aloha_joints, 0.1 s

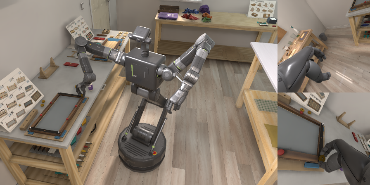R joints -46 123 31 127 75 -92 152, 350 -383 62, 1 0 -100, 2 -100 0, 18, tips 14 29 124, 24 61 125, 6 63 125, -10 43 56, -22 42 51. L joints 22 147 -27 120 -19 37 146, 332 394 271, 0 0 -100, -95 30 0, 46, tips 15 -16 124, 24 -77 125, 6 -77 125, -10 -40 66, -22 -39 60. Torso joints 295. Base. Camera 1235 688 1119, -68 -40 -62, -52 85 1
[0.376, 2.560, -0.470, 2.091, -0.340, 0.646, 2.551, 0.48, 0.015, -0.016, 0.124, 0.024, -0.077, 0.125, 0.006, -0.077, 0.125, -0.010, -0.040, 0.066, -0.022, -0.039, 0.060, -0.806, 2.155, 0.542, 2.219, 1.317, -1.597, 2.658, 0.18, 0.014, 0.029, 0.124, 0.024, 0.061, 0.125, 0.006, 0.063, 0.125, -0.010, 0.043, 0.056, -0.022, 0.042, 0.051, 0.295, 0.000, 0.000, 0.000]

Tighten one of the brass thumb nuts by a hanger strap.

[0.377, 2.560, -0.470, 2.092, -0.340, 0.645, 2.551, 0.48, 0.015, -0.016, 0.124, 0.024, -0.076, 0.125, 0.006, -0.077, 0.125, -0.010, -0.040, 0.066, -0.021, -0.039, 0.059, -0.803, 2.152, 0.541, 2.219, 1.319, -1.599, 2.652, 0.03, 0.016, 0.039, 0.121, 0.023, 0.057, 0.123, 0.006, 0.061, 0.124, -0.010, 0.043, 0.056, -0.021, 0.041, 0.051, 0.295, 0.000, 0.000, 0.000]
